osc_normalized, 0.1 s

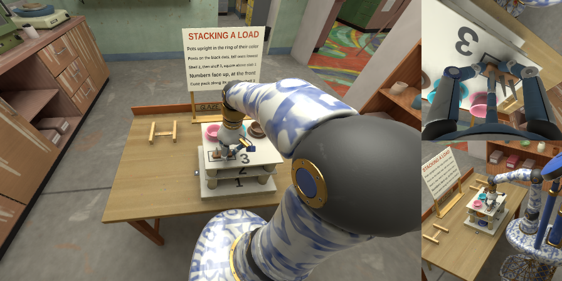R 383 40 244, 1 0 -100, -1 100 0, 26, tips 0 -20 145, 19 11 146, -19 11 146. Base. Head -6 49. Camera 18 143 738, 66 -7 -75, -10 -99 0

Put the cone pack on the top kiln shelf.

[0.000, 0.000, 0.000, 0.000, 0.000, 0.000, 0.84, 0.000, 0.000, 0.000, 0.000, 0.000, 0.000, 0.000, 0.000, 0.000, 0.000, 0.000, 0.000, 0.000, 0.000]
